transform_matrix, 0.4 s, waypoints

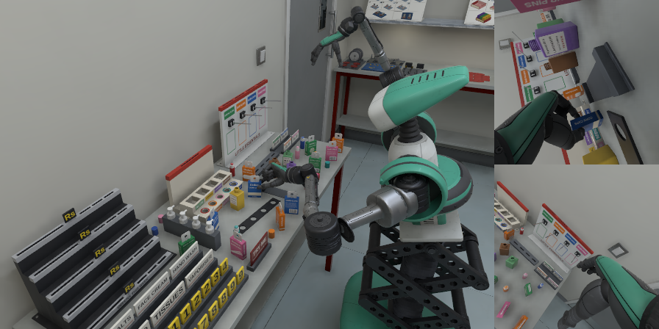R 444 -399 1237, 0 0 -100, 100 0 0, 96, tips 15 -12 123, 21 106 124, 4 106 125, -13 107 122, -28 104 102. L 602 66 874, 83 36 -43, -39 92 2, 7, tips 14 -31 124, 16 -62 126, 6 -45 63, -10 -43 56, -22 -42 51. Base. Camera 222 1205 1675, 30 -81 -51, -94 -34 -3
right matrix: -0.001 1.000 -0.001 0.444 1.000 0.001 0.000 -0.399 0.000 -0.001 -1.000 1.237; gripper: 0.096; thumb: 0.015 -0.012 0.123; index: 0.021 0.106 0.124; middle: 0.004 0.106 0.125; ring: -0.013 0.107 0.122; little: -0.028 0.104 0.102
left matrix: -0.403 -0.394 0.826 0.602 -0.156 0.919 0.362 0.066 -0.902 0.017 -0.432 0.874; gripper: 0.007; thumb: 0.014 -0.031 0.124; index: 0.016 -0.062 0.126; middle: 0.006 -0.045 0.063; ring: -0.010 -0.043 0.056; little: -0.022 -0.042 0.051
base: 0.000 0.000 0.000

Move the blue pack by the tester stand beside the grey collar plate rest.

right matrix: -0.001 1.000 -0.001 0.443 1.000 0.001 0.000 -0.399 0.000 -0.001 -1.000 1.237
left matrix: -0.403 -0.394 0.826 0.602 -0.157 0.919 0.362 0.066 -0.902 0.016 -0.432 0.874; gripper: 0.009; thumb: 0.014 -0.029 0.124; index: 0.016 -0.064 0.126; ring: -0.010 -0.044 0.056; little: -0.021 -0.040 0.053
